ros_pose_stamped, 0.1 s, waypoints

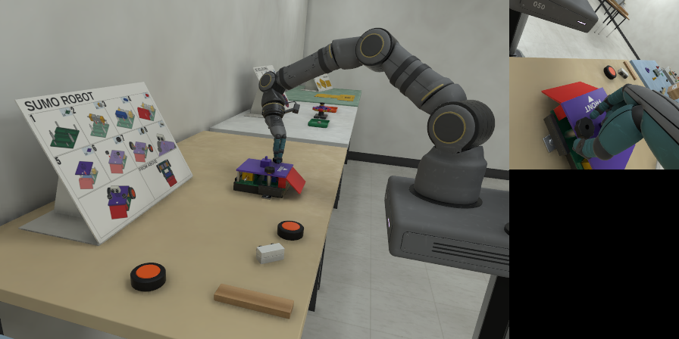R 475 -114 82, 1 0 -100, -38 92 -1, 22, tips 13 15 104, 12 63 105, 5 37 62. Base. Camera 263 868 378, 26 -91 -32, -96 -29 5
pose: {position: {x: 0.4750, y: -0.1137, z: 0.0823}, orientation: {x: -0.196, y: 0.981, z: -0.002, w: 0.005}}
gripper: {position: 0.0222}
thumb: {thumb_x: 0.0129, thumb_y: 0.0153, thumb_z: 0.1042}
index: {index_x: 0.0124, index_y: 0.0634, index_z: 0.1052}
middle: {middle_x: 0.0050, middle_y: 0.0367, middle_z: 0.0619}
base: {forward: 0.0000, left: 0.0000, turn_left: 0.000}

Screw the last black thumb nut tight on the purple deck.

pose: {position: {x: 0.4751, y: -0.1135, z: 0.0779}, orientation: {x: -0.320, y: 0.947, z: 0.001, w: 0.000}}
gripper: {position: 0.0225}
thumb: {thumb_x: 0.0128, thumb_y: 0.0147, thumb_z: 0.1042}
index: {index_x: 0.0127, index_y: 0.0638, index_z: 0.1055}
middle: {middle_x: 0.0049, middle_y: 0.0368, middle_z: 0.0621}
